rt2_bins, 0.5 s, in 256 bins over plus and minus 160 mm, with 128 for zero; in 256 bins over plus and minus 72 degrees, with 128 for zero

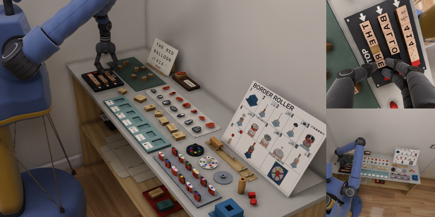R 504 177 37, -5 -4 -100, -97 25 4, 14, tips 0 -20 176, 15 20 177, -15 14 176. Base. Camera 147 -1937 1065, 27 81 -52, 95 -32 0

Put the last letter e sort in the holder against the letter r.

0 128 128 127 128 128 128 222 128 122 129 128 134 130 128 130 128 128 128 128
